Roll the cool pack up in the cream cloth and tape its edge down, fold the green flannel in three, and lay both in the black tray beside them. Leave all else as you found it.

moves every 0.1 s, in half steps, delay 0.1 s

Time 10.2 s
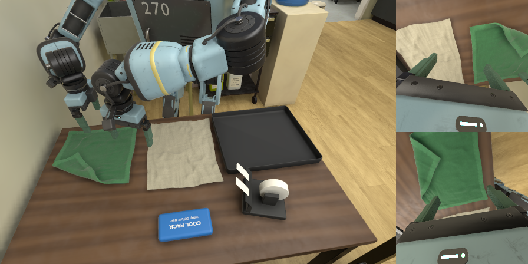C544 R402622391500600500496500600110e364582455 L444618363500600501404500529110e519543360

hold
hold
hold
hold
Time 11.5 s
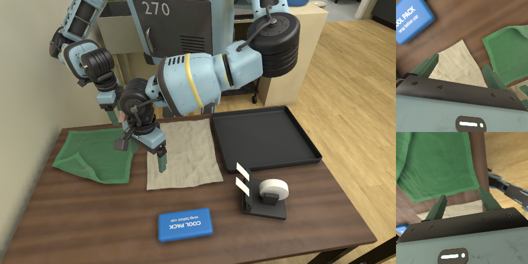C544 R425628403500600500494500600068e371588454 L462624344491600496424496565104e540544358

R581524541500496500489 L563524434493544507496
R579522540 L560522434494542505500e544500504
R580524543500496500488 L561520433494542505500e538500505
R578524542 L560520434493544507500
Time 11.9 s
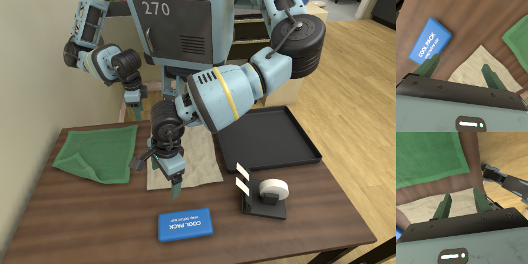C544 R443634412500600500491500600045e383595454 L475629329484599495449496586100e550545359

R573522538500498500500 L560522434493544507500
R545514524500498500500 L560524437493542507500
R514504507 L557520442493540507500
L534512465495526504500
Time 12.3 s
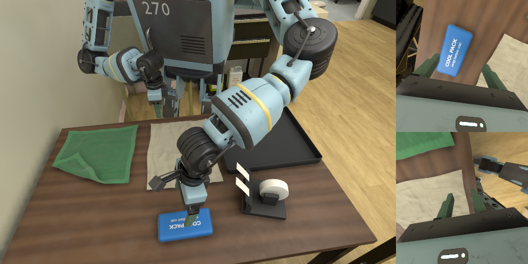C544 R456637418500600500489500599039e390598454 L488633314477597496479499598100e556549361

L511504488
hold
hold
L486526500500498500500
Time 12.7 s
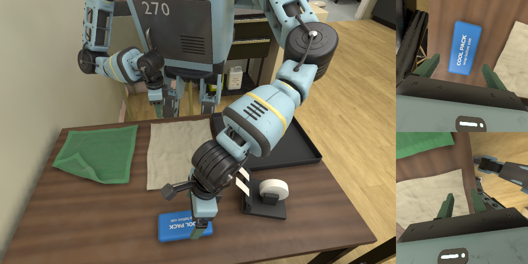C544 R456637418500600500489500599039e390598454 L490634311475597496487500599100e556549361

L473554501500498500495
L473564503
L480558501500500500495
L487546501500500500495
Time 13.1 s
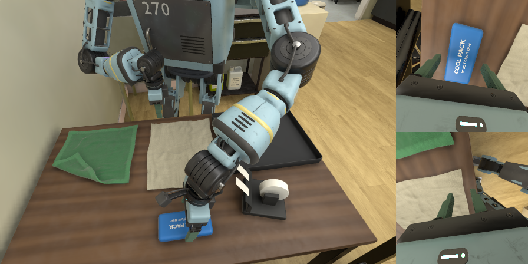C544 R456637418500600500489500599039e390598454 L486645311475597496486500599093e546558363

L493530500500500500495
L497514498500500500495
L497504501500500500495
L500498500500498500495
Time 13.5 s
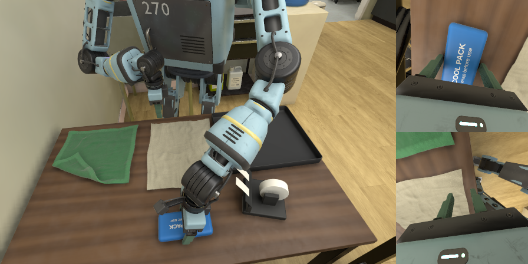C544 R456637418500600500489500599039e390598454 L484651311475597497486500599083e542561364

L501500498500500500495
L500500500498500499495
L499500502500500500495
L500500500500500500495
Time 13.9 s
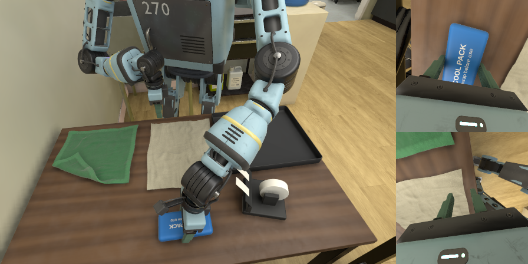C544 R456637418500600500489500599039e390598454 L484651311476597496486500599075e542560364

hold
hold
hold
L500470500e515474489
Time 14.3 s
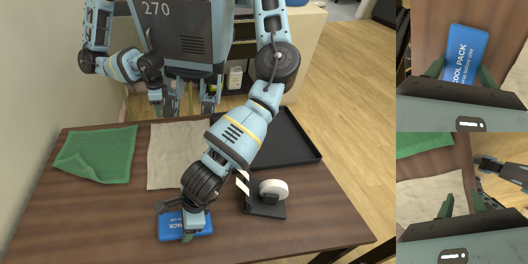C544 R456637418500600500489500599039e390598454 L484651311475597496486500599075e542560364

L499442502500500500505
L498436513
L497454539
L495472567500502500500
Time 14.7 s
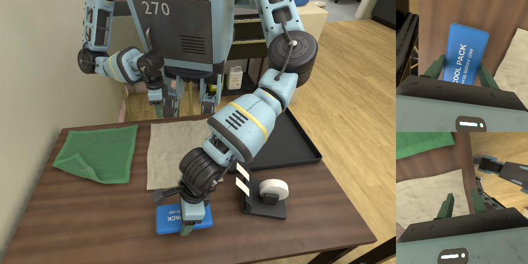C544 R456637418500600500489500599039e390598454 L484640315476597496486500599075e551552361

L493490590e548480501
L490500605502502501500e541486504
L490498605e534494507
L492500606502502501500e527500507
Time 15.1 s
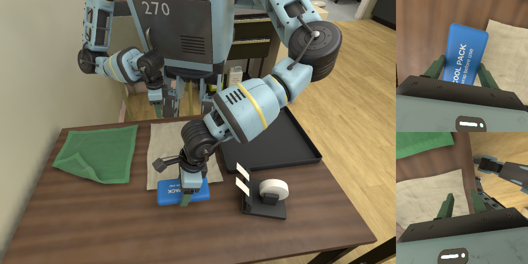C544 R456637418500600500489500599039e390598454 L483638337476597497487500599075e560549362

L490502605e520504506
L490502605500502500500
L490500605500504500500
L492504599
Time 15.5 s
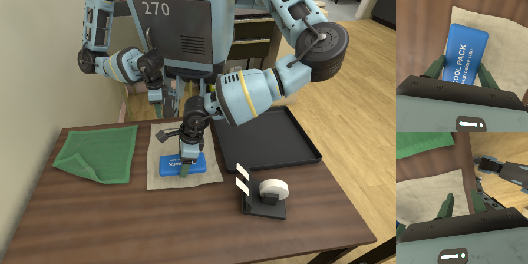C544 R456637418500600500489500599039e390598454 L481639361476597497489500599075e564551364

L495514589
L495532557
L497548525e487528508
L500546507e488520506
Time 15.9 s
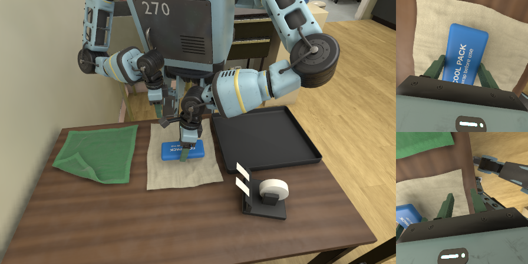C544 R456637418500600500489500599039e390598454 L480646374476597497489500599075e562558366

L502534501e492514504
L498516499
hold
hold
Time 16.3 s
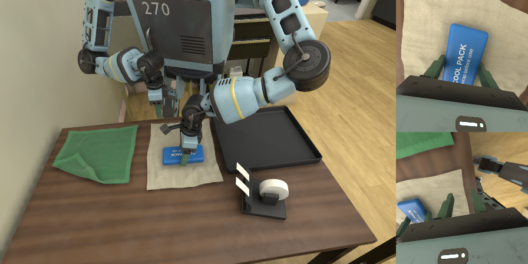C544 R456637418500600500489500599039e390598454 L480650374476597497489500599075e561560367

hold
L501500498500500500517
hold
hold
L502496501
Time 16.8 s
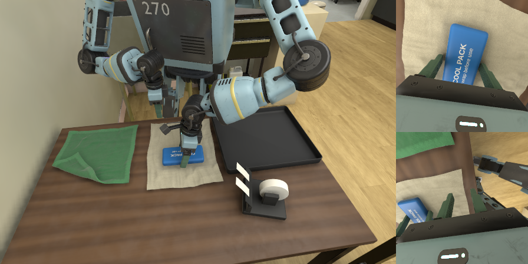C544 R456637418500600500489500599039e390598454 L480650374476597497489500599092e561560367

L502478501
L501458503500500500497
L503450514
R501500503 L508452530501500496488
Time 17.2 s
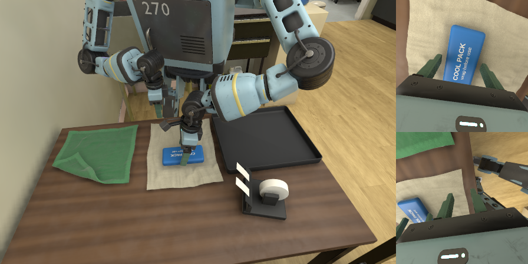C544 R456637418500600500489500599039e390598454 L481644374475597497489500599089e563557366

L518470561501500491500
L526486589502500487488e493510503
L530496604503500485500e485520507
L529496603503500485488e482530509
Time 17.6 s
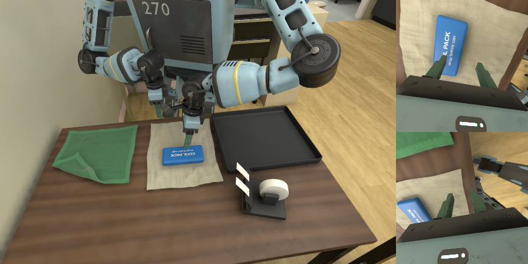C544 R456637418500600500489500599039e390598454 L486638390483599498489500599065e563559367

L530496604503500485500e475536512
L530496604501500484488e468542514
L530494604501500484500e463546518
L529496595502500487500e464546521
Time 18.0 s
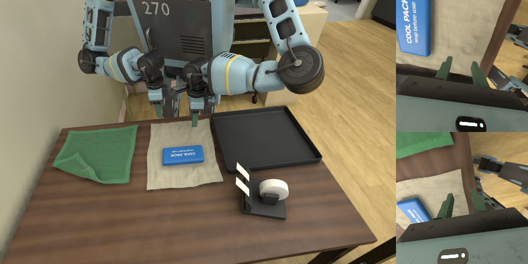C544 R456637418500600500489500599039e390598454 L493637412495600499489500599040e556568370

L518498561
hold
L500500500501500498500
hold
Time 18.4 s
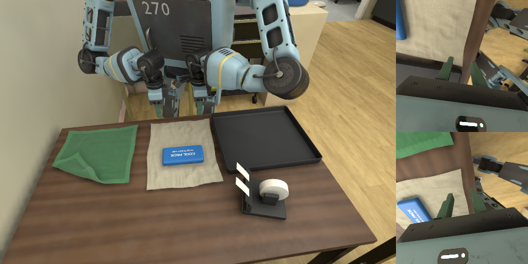C544 R456637418500600500489500599039e390598454 L496637423499600500489500599040e553572372

hold
R500528500 L498528503
R500556500 L497556505
R499560502 L499560504
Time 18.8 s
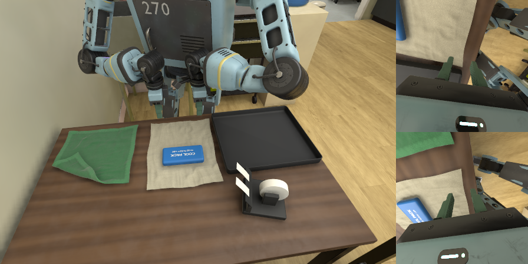C544 R456642418500600500489500599039e390598456 L496641423500600500489500599040e553574374

R500550500 L502550501
R500538500 L502538501
R500522500 L500524500
R498510499 L500512500
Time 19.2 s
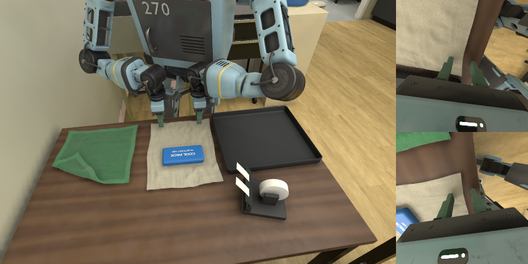C544 R456652418500600500489500599039e390599457 L496651424500600500489500599040e554577377

R500504500
hold
hold
R500502500 L500504500
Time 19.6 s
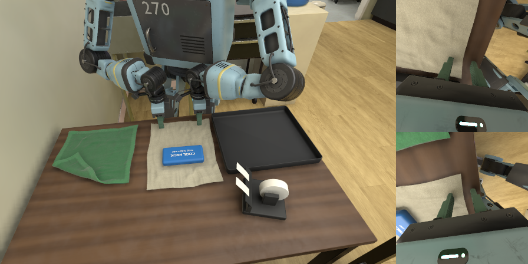C544 R456653418500600500489500599039e390599457 L496652424500600500489500599040e554577377

R500506500 L500506500
R500506500 L500508500
hold
hold
R500506500
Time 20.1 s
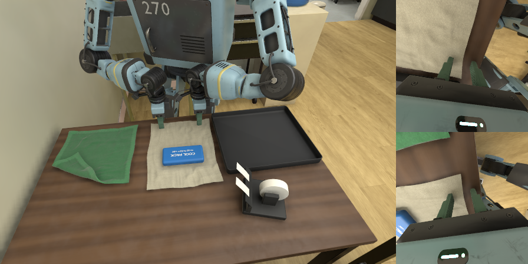C544 R456653418500600499489501599039e390599458 L496652424500600499489501599040e553577377

R500510500
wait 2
R501508496 L499506497
R500506493502500501493 L500506493502502501492e497492493
R500506490 L501506488
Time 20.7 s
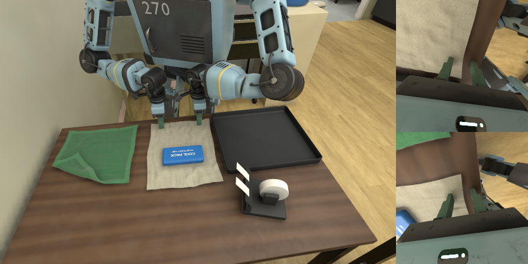C544 R456653418500600499489501599034e390599457 L496652423500600499489501599033e553577376

R500506490503500499490 L501506491503500499491
R500506490 L501506488
R500506493502500501490 L502506490500500500491
R500506490500500500490 L504506488500500500500
